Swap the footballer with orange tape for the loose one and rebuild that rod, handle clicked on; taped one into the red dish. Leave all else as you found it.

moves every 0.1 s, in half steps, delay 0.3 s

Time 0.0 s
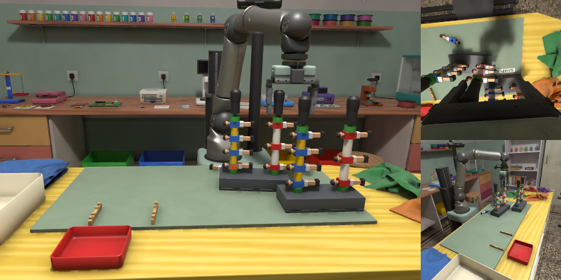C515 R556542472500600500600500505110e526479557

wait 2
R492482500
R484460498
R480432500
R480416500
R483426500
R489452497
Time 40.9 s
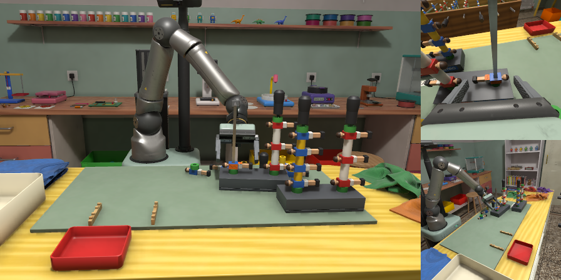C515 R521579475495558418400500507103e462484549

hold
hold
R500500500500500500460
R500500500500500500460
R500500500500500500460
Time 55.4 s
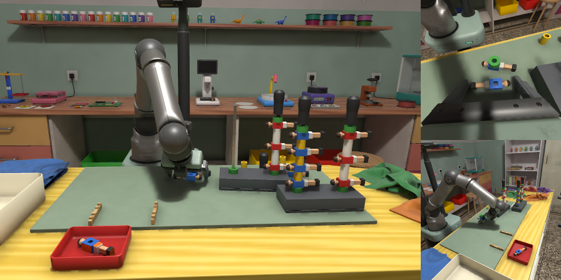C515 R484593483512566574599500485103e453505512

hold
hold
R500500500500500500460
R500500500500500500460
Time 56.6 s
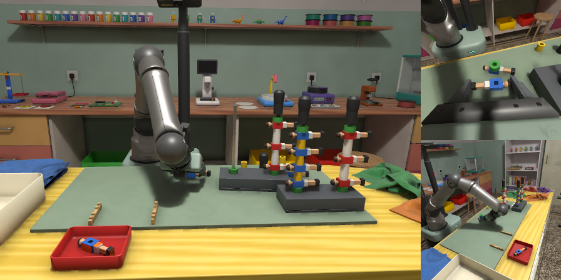C515 R484589484512558581599500485088e452509509

R472442517486438497500
R470444515484436496500
R473442515484436496500
R476442512486438494500
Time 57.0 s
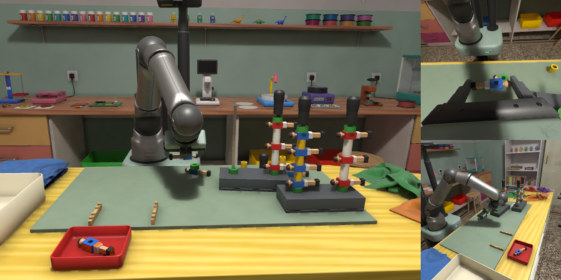C515 R479576487486564575598500518088e454501516

R476444512489438491500
R477444511489436489500
R482444510490436487500
R487446507493438490500
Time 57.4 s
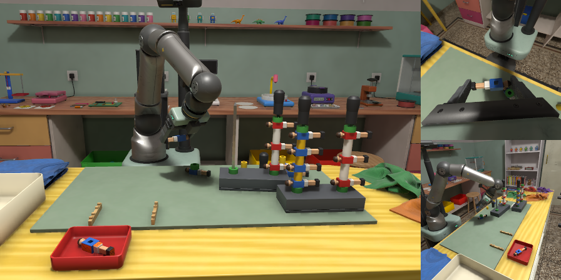C515 R473563490458573553578500562088e454491529

R496448504494436491500
R507450499497436494500
R518454493500436497500
R528460486501436501500
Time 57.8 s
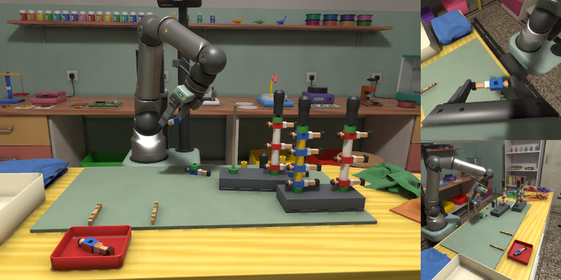C515 R470551491445580523539500592088e450482546

R540464481500436506500
R551468475497436508500
R561472471494436511500
R567472468493436513500
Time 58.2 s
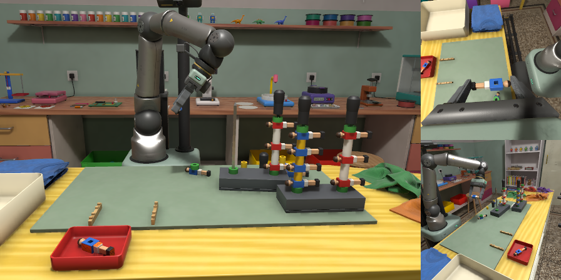C515 R473542490442581498496500600088e448479557

R571474464491436514500
R572474465490438513500
R575476468487438510500
R575476468486436508500
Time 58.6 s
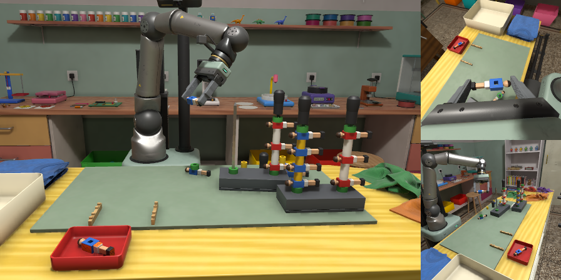C515 R488535483445575463444500583088e450479559

R575474468486436508500
R578474468486438506500
R570482474486446503500
R554492481489456500500
